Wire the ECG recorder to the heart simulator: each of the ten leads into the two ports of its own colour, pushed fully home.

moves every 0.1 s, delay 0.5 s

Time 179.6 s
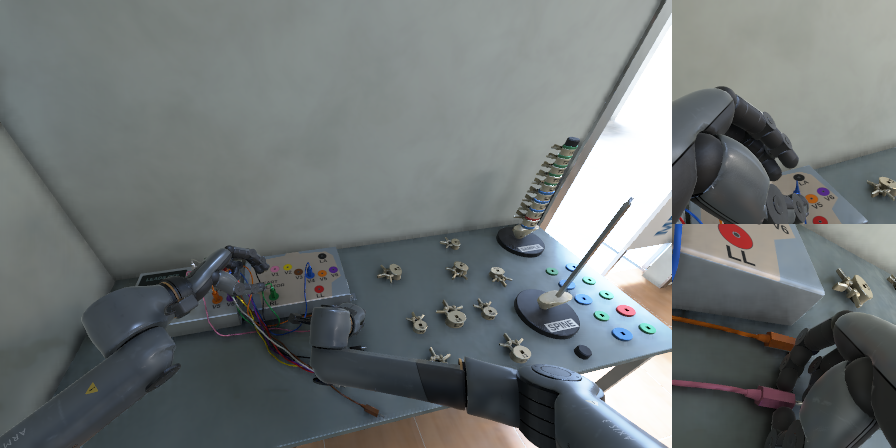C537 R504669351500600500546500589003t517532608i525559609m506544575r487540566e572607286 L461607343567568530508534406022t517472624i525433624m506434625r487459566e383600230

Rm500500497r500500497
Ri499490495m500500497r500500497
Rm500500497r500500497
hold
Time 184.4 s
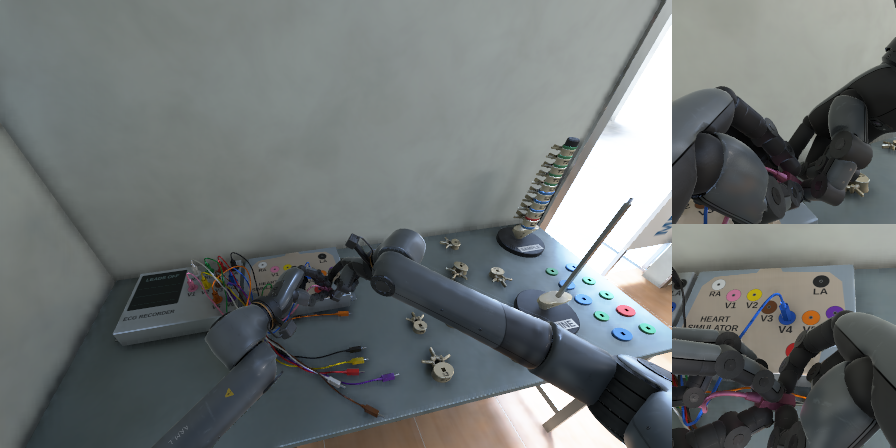C537 R494632353437571467493537593001t516533607i525558609m506545564r486543557e592597283 L491628351567566534504543410003t517462623i525442624m506444624r487459562e411624240

R510495505t501497500i501504500m500498507r500498506 Lr500499498
R511495506m500499507r500499506
R511496505m500500506r500500505
R507497503
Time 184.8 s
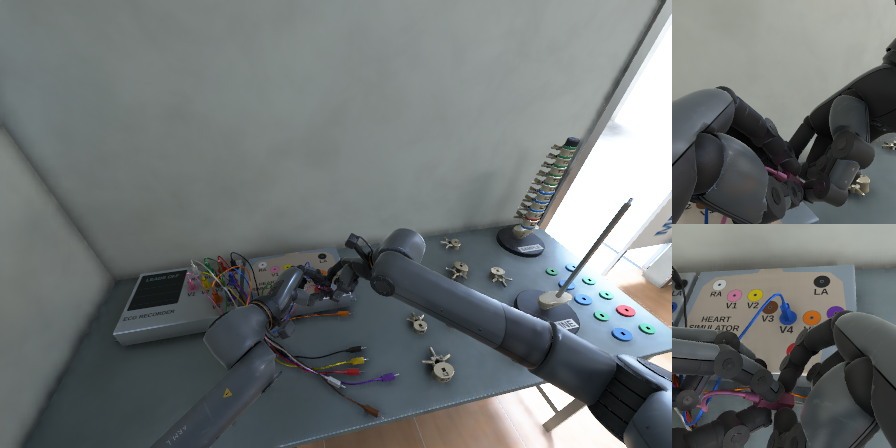C537 R495632354437571467493537593006t516530607i525561609m506545564r487542557e593597283 L491627351567566534504543410002t517461622i525442624m506444624r487459558e411624240

R503499501r500500502
hold
hold
R504504493501500498500t500502500i500498500 L491496505499500501500
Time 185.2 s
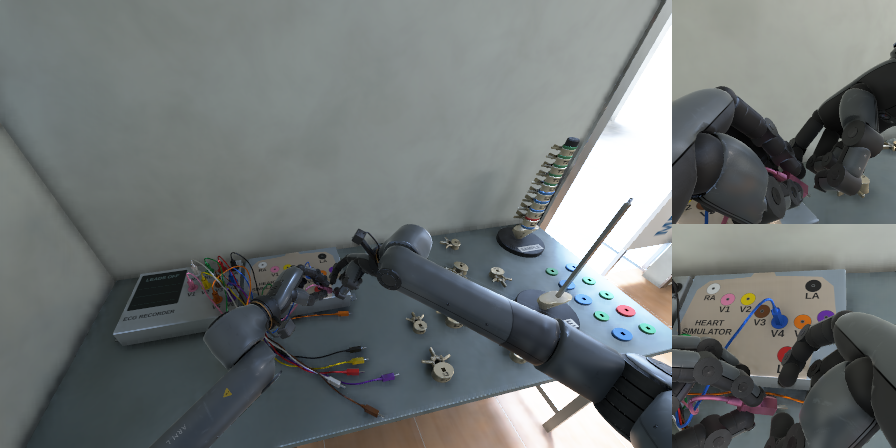C537 R499630356437571467493537593010t517527607i526565609m506543573r487540565e594595282 L491627351567566534504543410002t517461622i525442624m506444624r486458556e411624240

R508509486502501496500t501503499i500497499 L482492511498499504500
R510512482504501492500t500502500i500499500 L477491519496498509500
R510511483505502488500t501503499i500497499r500500499 L476493524494498513500
R509511484505502487500t500500501i500500501r500500501 L478495525494497515500t503475489i499513495m500513493
